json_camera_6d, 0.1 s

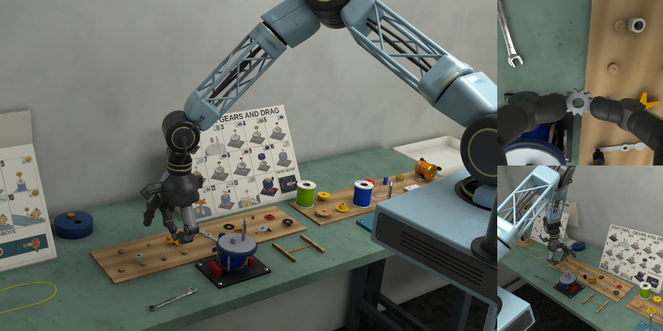R -180 174 1653, -8 91 40, -57 -37 74, 21, tips 0 -25 158, 30 100 173, 0 19 160, -30 106 171. Base. Camera 926, 7 -91 -40
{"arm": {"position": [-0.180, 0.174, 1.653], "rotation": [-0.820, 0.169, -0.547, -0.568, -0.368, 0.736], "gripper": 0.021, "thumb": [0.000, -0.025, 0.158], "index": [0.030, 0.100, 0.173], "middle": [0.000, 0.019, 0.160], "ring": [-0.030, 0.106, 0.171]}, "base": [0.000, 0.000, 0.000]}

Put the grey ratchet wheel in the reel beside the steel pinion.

{"arm": {"position": [-0.132, 0.150, 1.654], "rotation": [-0.857, 0.145, -0.494, -0.510, -0.371, 0.776], "gripper": 0.006, "thumb": [0.000, -0.022, 0.157], "index": [0.030, 0.100, 0.173], "middle": [0.000, 0.014, 0.158], "ring": [-0.030, 0.101, 0.173]}, "base": [0.000, 0.000, 0.000]}
